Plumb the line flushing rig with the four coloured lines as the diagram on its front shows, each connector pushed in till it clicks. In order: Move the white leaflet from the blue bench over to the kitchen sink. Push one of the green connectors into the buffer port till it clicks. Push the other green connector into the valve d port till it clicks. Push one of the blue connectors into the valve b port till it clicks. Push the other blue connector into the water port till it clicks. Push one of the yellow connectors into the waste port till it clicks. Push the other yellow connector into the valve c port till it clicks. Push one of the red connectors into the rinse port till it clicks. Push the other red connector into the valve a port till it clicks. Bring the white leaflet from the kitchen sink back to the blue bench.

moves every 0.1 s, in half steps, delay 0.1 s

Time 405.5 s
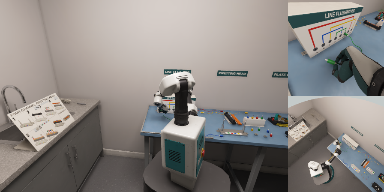C520 R549667594482590540596507527000t518536606i519553608m506544567r490542559l479541554e579580520

R602488510485548514500t500504498i500497498r500499500
R587498505485542514500i501496498m500500499r500500499l500500499
R568512503487532513500m500500498r500500498
R549520505491522510500t500502499i500498499m500500499
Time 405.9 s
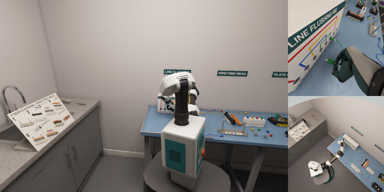C520 R572666597486593535597519488000t517536606i519553608m506544567r490541560l478541554e591589519

R527528507496512505500i500498499r500500501l501500500
R513532506m500500501l501500501
R504528506
R503518503
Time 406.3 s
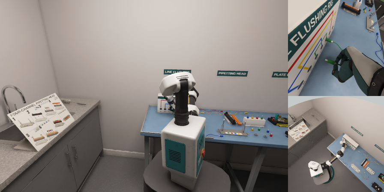C520 R577673599485593533595522480000t517536606i519553608m507544567r490542560l479541554e588592521

R502508501
R501502496
hold
hold
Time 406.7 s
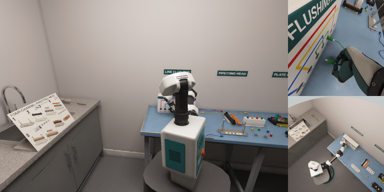C520 R577675600485593533595522480000t517536606i519553608m507544567r490542560l479541554e586592521

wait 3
R502496494
R502496492
hold
hold
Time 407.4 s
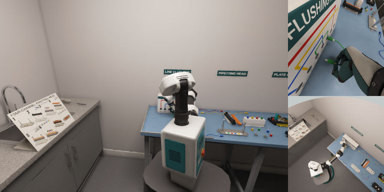C520 R577675600485593533595522480000t517536606i519553608m507544567r490542560l479541554e587592521

hold
R503494499
R503494505497500501500
R506496513496500501500
R508496520494498500500
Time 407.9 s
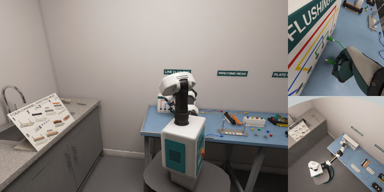C520 R578675600485593533595522480000t517536606i519553608m507544567r490542560l479541554e586592521

R508496521
R505494518497496501500
R504494514
R503494509
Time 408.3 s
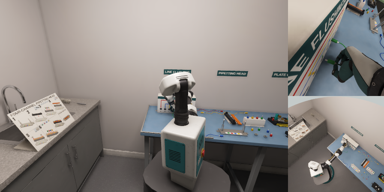C520 R579676605484594529596522481000t517536606i519553608m507544567r490542560l479541554e580595523

R502494507
R501494503503500499500
R504496499509502499500
R503496497515504499500
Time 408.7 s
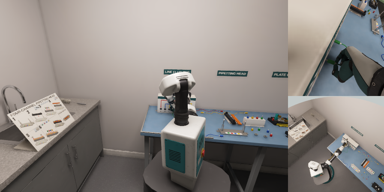C520 R579675608484594529596522481000t517536606i519554608m507544567r490542560l479541554e577597524

R504496495524506497500t501503499i501497499
R501496496528506497500t501504498i501496498r500500499l500500499
R499496496524506497500m500500499r500500498
R499496497518504497500t501505498i501495498m500501498l500501498
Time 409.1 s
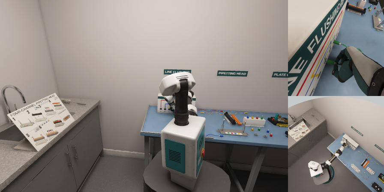C520 R580676608487589543596523481000t517536606i519554608m507544567r490542560l479541554e582594523

Rt501505498i501494497m500500497r500501498l500501498
Rm500501497r500501498
Rl500500499
Rr499501498l500500499
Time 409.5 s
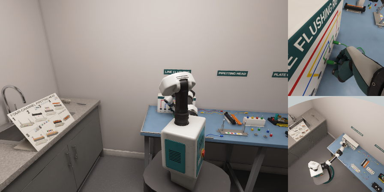C520 R579676608489586550596523481000t517537606i519554608m507545563r490542557l478542552e583593522

hold
R499494497502502501500
R498496499504504501500
R497498503506504502500
R498498508506504502500
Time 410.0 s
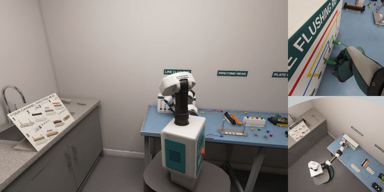C520 R579676608490586551595523480000t517537606i519554608m507545563r489543556l478542551e583593522

R498494512
R499492515
R501492515
R503494511
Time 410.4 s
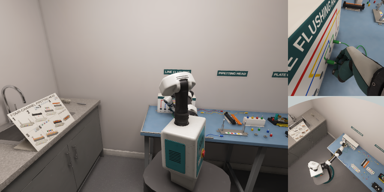C520 R579676610490584553595524478000t517537606i519554608m507545563r489543556l478542551e580594523

R501492509
hold
hold
R500492500
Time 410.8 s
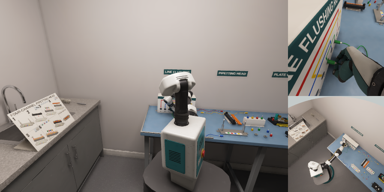C520 R579676611490585553595524478000t516538605i519554608m507545563r489543556l478542551e579595523

R499492496
R499492489
R498492487
R500492487
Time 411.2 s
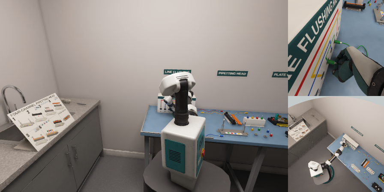C520 R579676610490584553595525479000t517537606i519554608m507545563r489543556l478542551e581593523

hold
R499494489
hold
R502494494
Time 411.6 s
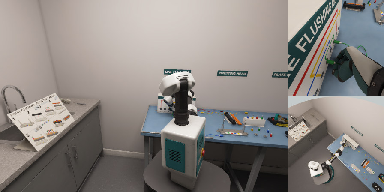C520 R579676610490584553595524479000t518537606i519553608m507545563r489543556l478542551e582593523

hold
hold
hold
hold
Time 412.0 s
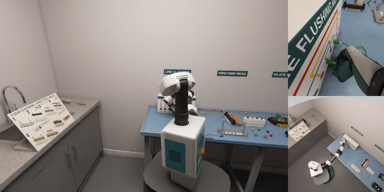C520 R579676610490584553595524479000t518537606i519553608m507545563r489543556l478542551e581593523

R502494494
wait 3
Rt500505498
R500494494t500503499i500498498m500499502r500499502l500500501
R499496491t500498500i499504499m500500506r500499504l501498505
Rt500495500i499508499m500497509r501497507
Rt500495500i499508500m500499505r500498508l501498506
Rm500500502r500499505
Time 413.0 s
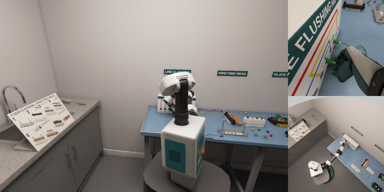C520 R579676610490584553595524479002t518534606i518558607m507543570r490541561l478540556e582593523

Rm500500502r500500502l500500503
Rm500500502r500500501
R501494496m500500502r500500501
R501488492m500500502
